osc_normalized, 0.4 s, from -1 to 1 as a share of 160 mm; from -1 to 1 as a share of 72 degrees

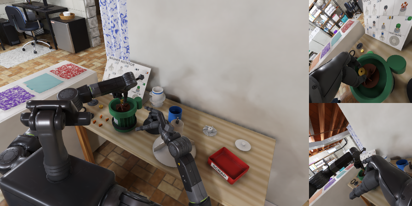R 436 -89 345, 0 98 -20, 96 6 28, 72, tips 15 -12 123, 15 106 124, 6 44 74, -10 40 67, -21 39 60. L 675 157 210, 0 0 -100, -41 -91 0, 10, tips 16 -30 124, 15 -64 125, 6 -45 63, -11 -43 56, -22 -42 51. Base. Camera -159 -366 928, 75 28 -61, 36 -93 2

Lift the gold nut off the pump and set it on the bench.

[0.000, 0.000, 0.000, 0.000, 0.000, 0.000, -0.49, 0.000, 0.000, 0.000, 0.000, 0.000, 0.000, 0.000, 0.000, 0.000, 0.000, 0.000, 0.000, 0.000, 0.000, 0.000, -0.170, -0.295, 0.230, 0.001, 0.001, -0.096, 1.00, -0.009, 0.045, 0.026, -0.007, -0.039, 0.025, 0.000, 0.000, 0.000, 0.000, 0.000, 0.000, 0.000, 0.000, 0.000, 0.000, 0.000, 0.000]
